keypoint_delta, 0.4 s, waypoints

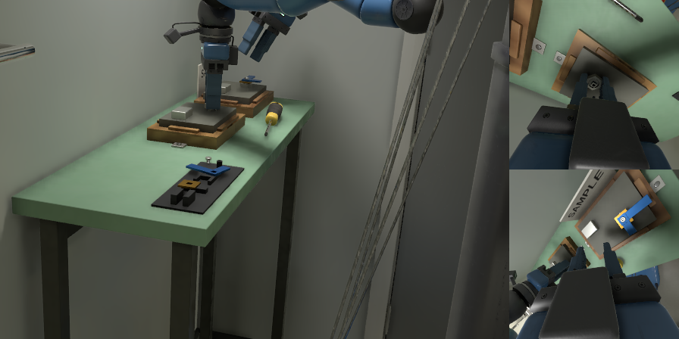R 6 241 1561, -46 88 -12, 65 43 63, 35. L -66 316 1365, 0 100 0, 13 0 -99, 26. Base. Camera 376, 2 32 95, 100 -6 0

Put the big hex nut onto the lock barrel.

R500500500 L500500500461501497538501502 B500500500
